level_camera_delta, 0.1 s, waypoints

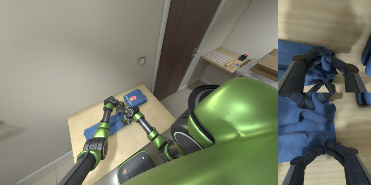R -109 858 332, -3 98 18, 85 -7 52, 5, tips 0 -10 143, 12 12 145, -12 12 145. L -176 858 427, 0 99 -10, 85 6 52, 1, tips 0 9 142, 12 -9 145, -12 -10 145. Base. Camera 1737, 0 78 63, 100 0 0

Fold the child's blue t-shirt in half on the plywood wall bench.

R496502498501500499495t500523487i500480491m500479490 L496502498499500502499t500478488i500519491m500518491 B500500500
